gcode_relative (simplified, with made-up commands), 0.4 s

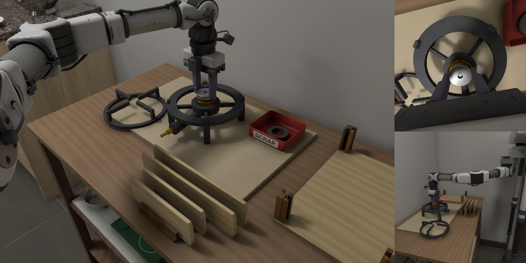R 824 216 875, 0 0 -100, 2 -100 0, 46. Base. Camera 242 -353 1329, 56 59 -59, 70 -71 -5

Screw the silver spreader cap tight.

G91 G1 X-0.1 Y0.0 Z0.0 A0.2 B-0.3 C4.6 S57.7
